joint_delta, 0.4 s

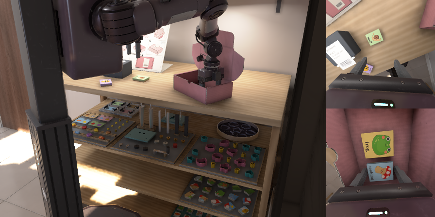R joints 101 7 -127 70 -59 21 -114, 564 -65 16, 0 0 -100, 100 0 0, 79. L joints 142 63 -139 127 -77 17 -34, 381 289 153, 0 0 -100, 0 -100 0, 79. Torso joints 733. Base. Camera -309 -1004 506, 51 76 -40, 83 -55 0

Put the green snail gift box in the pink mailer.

R572533532570453521516500 L453490492456528470555515 B500500500
